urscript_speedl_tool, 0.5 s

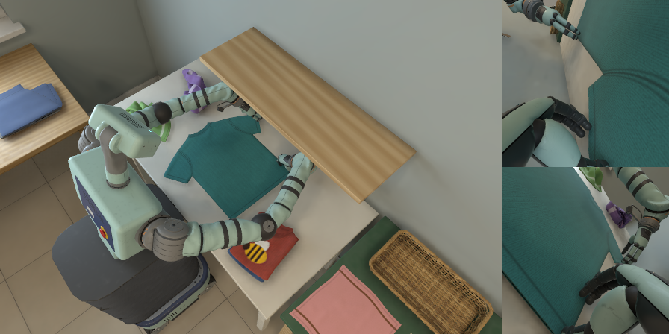R 152 1259 749, 13 99 11, -65 0 76, 40, tips 13 13 104, 18 66 105, 3 65 105. L 17 1260 1025, 29 91 31, -79 5 61, 40, tips 12 -13 104, 18 -66 105, 4 -66 105. Base. Camera 1276, 0 86 51, 100 0 0

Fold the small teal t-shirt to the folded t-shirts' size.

speedl(in_tool([0.000, 0.000, 0.007, 0.00, 0.00, 0.00]), a=5) # right
rq_move(125) # right
set_thumb([0.000, 0.000, 0.000]) # right
set_index([0.000, 0.000, 0.000]) # right
set_middle([0.000, 0.000, 0.000]) # right
speedl(in_tool([0.000, -0.001, 0.011, 0.00, 0.00, 0.00]), a=5) # left
rq_move(127) # left
set_thumb([0.000, 0.000, 0.000]) # left
set_index([0.000, 0.000, 0.000]) # left
set_middle([0.000, 0.000, 0.000]) # left
set_base([0.000, 0.000, 0.000])
